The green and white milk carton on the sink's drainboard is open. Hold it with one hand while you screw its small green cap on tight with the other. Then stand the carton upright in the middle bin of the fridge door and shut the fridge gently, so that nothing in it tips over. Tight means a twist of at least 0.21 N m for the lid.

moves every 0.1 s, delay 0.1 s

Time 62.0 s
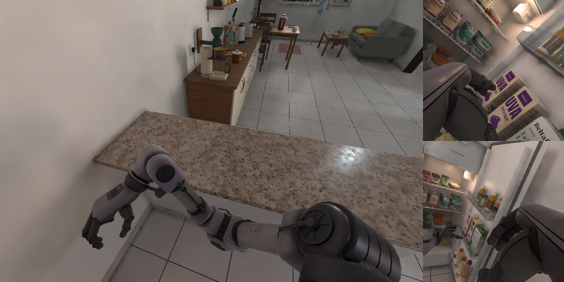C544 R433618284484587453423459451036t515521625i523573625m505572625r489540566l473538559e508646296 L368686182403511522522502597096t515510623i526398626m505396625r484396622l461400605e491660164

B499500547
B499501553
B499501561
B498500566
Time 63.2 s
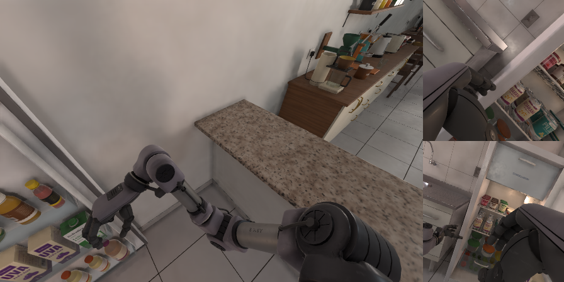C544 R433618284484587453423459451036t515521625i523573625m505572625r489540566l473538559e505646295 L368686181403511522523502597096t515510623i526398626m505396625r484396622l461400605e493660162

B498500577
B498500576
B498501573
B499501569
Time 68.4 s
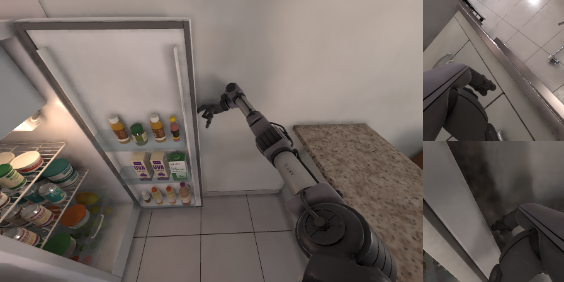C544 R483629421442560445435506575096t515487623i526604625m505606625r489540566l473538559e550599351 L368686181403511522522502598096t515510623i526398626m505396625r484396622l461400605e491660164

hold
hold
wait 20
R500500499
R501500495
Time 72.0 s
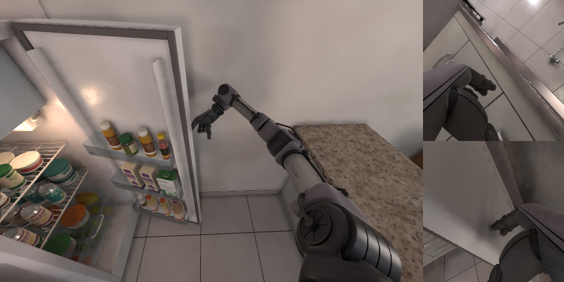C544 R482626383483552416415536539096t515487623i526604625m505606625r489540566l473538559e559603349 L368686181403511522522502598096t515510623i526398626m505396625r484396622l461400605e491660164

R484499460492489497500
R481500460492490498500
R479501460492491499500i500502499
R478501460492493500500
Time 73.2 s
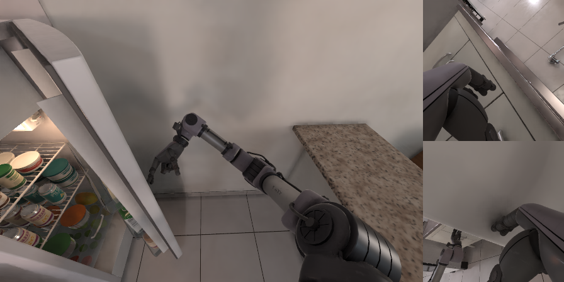C544 R453626333509521403409540500096t515488623i526602626m505606625r489540566l473538559e539626337 L368686181403511522522502598096t515510623i526398626m505396625r484396622l461400605e491660164

R465504465490503502500i501507498
R462503466490504502500i500503499
R461503468490505503500i500503499
R460502470489506502500i500501500
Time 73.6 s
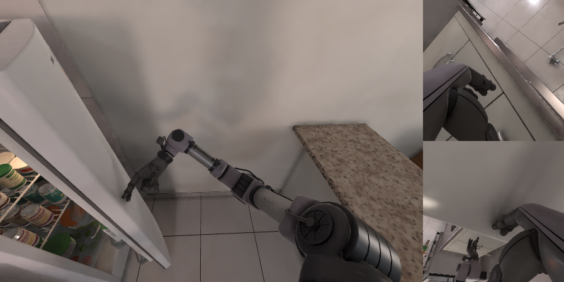C544 R435627316504504400407536498096t515488623i526605624m505606625r489540566l473538559e524637323 L368686181403511522522502598096t515510623i526398626m505396625r484396622l461400605e491660164

R460502472489507501500
R460501474490508501500
R461500477491508501500i500501500
R463500480491508500500
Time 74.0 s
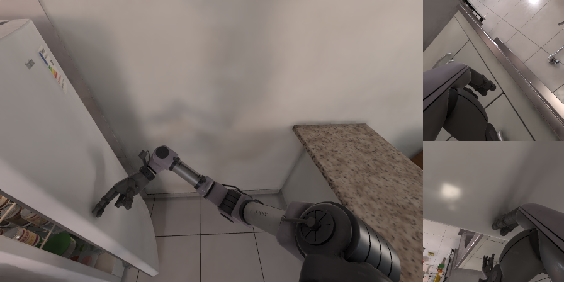C544 R416627304493487401406534502096t515488623i526606624m505606625r489540566l473538559e513641310 L368686181403511522522502598096t515510623i526398626m505396625r484396622l461400605e491660164

R464500483492507500500
R465500485493507500500
R467500486494507499500
R469501487494507498500i500501500
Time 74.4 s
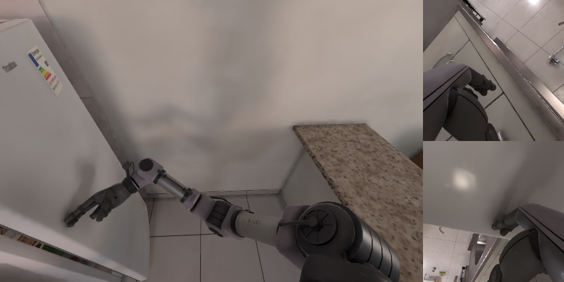C544 R402626297485477404406534506096t515488623i526604625m505606625r489540566l473538559e505641303 L368686181403511522522502598096t515510623i526398626m505396625r484396622l461400605e491660164

R471500489495506499500i500502499
R474500491496506499500
R476499492497505498500
R479500493498504498500i500501500
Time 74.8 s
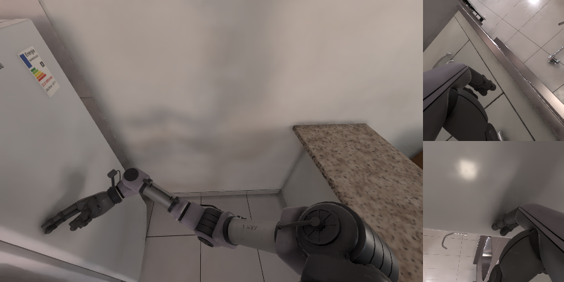C544 R389626293476469408408536512096t515488623i526605624m505606625r489540566l473538559e498639296 L368686181403511522522502598096t515510623i526398626m505396625r484396622l461400605e491660164

R480499493498504499500
R483500495498504499500
R485500496499504499500
R487500497499503499500
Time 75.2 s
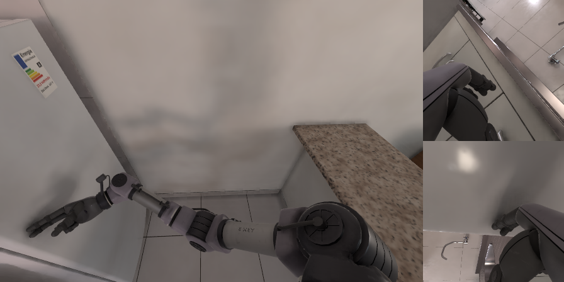C544 R379626290470467411409539516096t515488623i526606624m505606625r489540566l473538559e491635292 L368686181403511522522502598096t515510623i526398626m505396625r484396622l461400605e491660164

R488500496499502499500
R490499497500502499500
R491500498500502499500
R495500499
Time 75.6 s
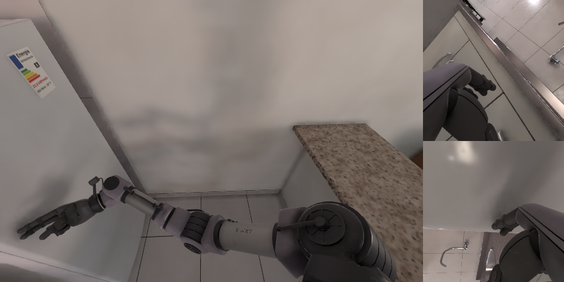C544 R374625288466466412410540519096t515488623i526606624m505606625r489540566l473538559e488632291 L368686181403511522522502597096t515510623i526398626m505396625r484396622l461400605e491660164

hold
hold
hold
hold
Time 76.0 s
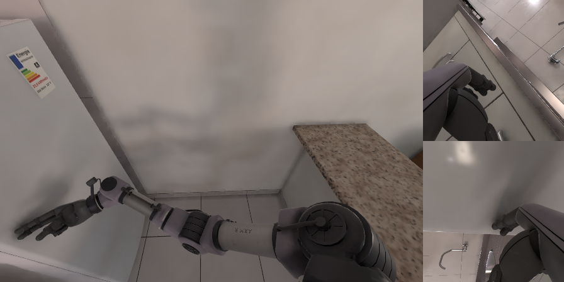C544 R373625288466466412411540520096t515488623i526606624m505606625r489540566l473538559e488632291 L368686181403511522522502597096t515510623i526398626m505396625r484396622l461400605e491660164

hold
hold
hold
hold
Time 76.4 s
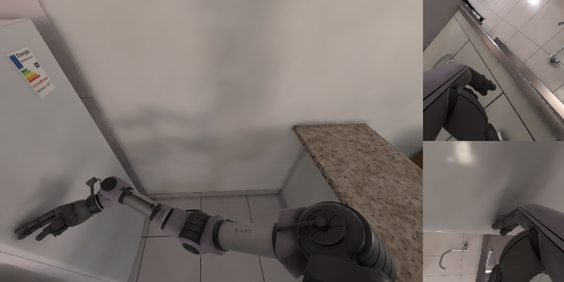C544 R373625288466466412411540520096t515488623i526606624m505606625r489540566l473538559e488632291 L368686181403511522522502597096t515510623i526398626m505396625r484396622l461400605e491660164

R511500501
R524500501
R541501502
R551500502
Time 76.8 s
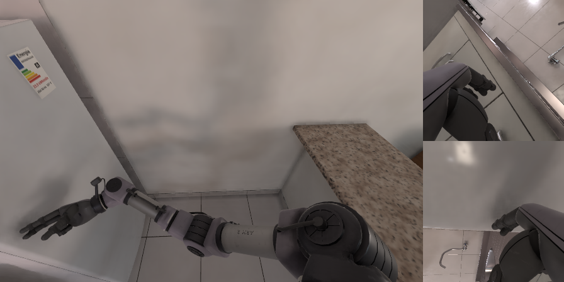C544 R380625288465466412411540520096t515488623i526606624m505606625r489540566l473538560e497641289 L368686181403511522522502597096t515510623i526398626m505396625r484396622l461400605e491660164

R548500502
R539500501
R527499500
R519500500
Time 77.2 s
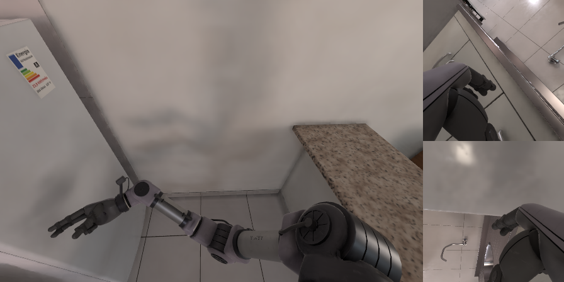C544 R400625289465467413411541520096t515488623i526606624m505606625r489540566l473538559e512650288 L368686181403511522522502597096t515510623i526398626m505396625r484396622l461400605e491660164

R509500500
hold
R499500501500500500500
hold
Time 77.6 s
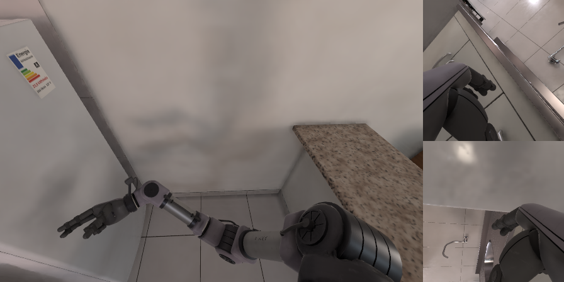C544 R403625289465466412411540520096t515488623i526606624m505606625r489540566l473538560e514651288 L368686181403511522522502597096t515510623i526398626m505396625r484396622l461400605e491660164

R500500500
hold
hold
hold
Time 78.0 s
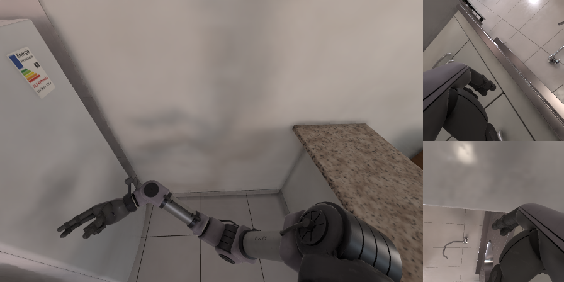C544 R403625289465466413411540520096t515488623i526606624m505606625r489540566l473538560e514651289 L368686181403511522522502597096t515510623i526398626m505396625r484396622l461400605e491660164

hold
hold
hold
hold
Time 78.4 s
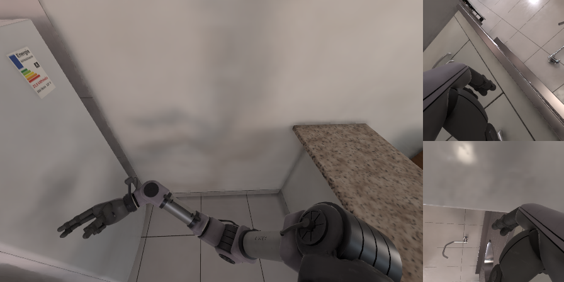C544 R403625289465466413411540520096t515488623i526606624m505606625r489540566l473538559e514651289 L368686181403511522522502597096t515510623i526398626m505396625r484396622l461400605e491660164

done
